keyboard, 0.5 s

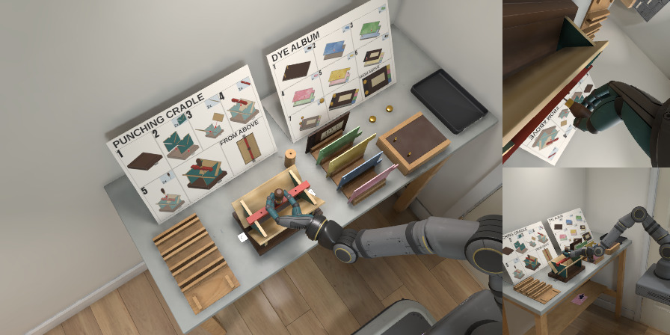R 39 1011 409, -31 12 94, -95 3 -32, 19, tips 12 24 104, 18 55 105, 4 55 105. Base. Camera 1155, -3 90 44, 100 3 0

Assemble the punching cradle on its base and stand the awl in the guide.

> f3 w1 x15 thumb 0 -6 2 index 0 3 2 middle -1 2 1
